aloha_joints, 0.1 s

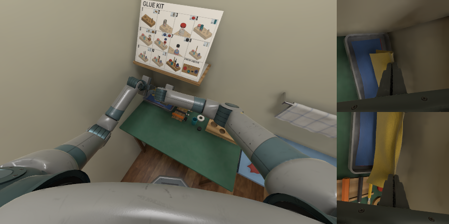R joints 58 3 -82 79 11 -90 5, 736 37 169, 69 -20 -70, 64 -27 72, 2. L joints 33 20 -27 86 27 -62 93, 803 194 169, 68 -23 -70, 64 -27 72, 2. Torso joints 854. Base. Head 6 54. Camera 129 9 799, 58 6 -81, 10 -100 0
[0.579, 0.356, -0.467, 1.507, 0.474, -1.083, 1.630, 0.02, 1.004, 0.049, -1.430, 1.380, 0.190, -1.569, 0.094, 0.02, 0.854, 0.000, 0.000, 0.000, 0.099, 0.947]

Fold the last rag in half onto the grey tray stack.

[0.620, 0.335, -0.464, 1.398, 0.490, -1.016, 1.590, 0.02, 1.017, 0.009, -1.429, 1.258, 0.179, -1.492, 0.075, 0.02, 0.854, 0.000, 0.000, 0.000, 0.099, 0.947]
